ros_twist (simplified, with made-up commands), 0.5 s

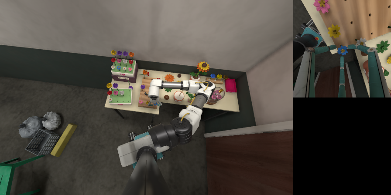R 332 -221 105, 1 -11 -99, 19 -98 10, 45, tips 0 -29 200, 25 14 199, -25 14 199. Base. Camera 29 -28 1177, 34 -12 -93, -34 -94 0

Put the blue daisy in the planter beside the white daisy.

twist: {linear: {x: 0.001, y: 0.000, z: -0.002}, angular: {x: 0.00, y: 0.00, z: 0.00}}
gripper: {position: 0.037}
thumb: {thumb_x: 0.000, thumb_y: 0.011, thumb_z: 0.000}
index: {index_x: -0.009, index_y: -0.005, index_z: -0.001}
middle: {middle_x: 0.009, middle_y: -0.005, middle_z: -0.001}
cmd_vel: {linear: {x: 0.000, y: 0.000}, angular: {z: 0.000}}
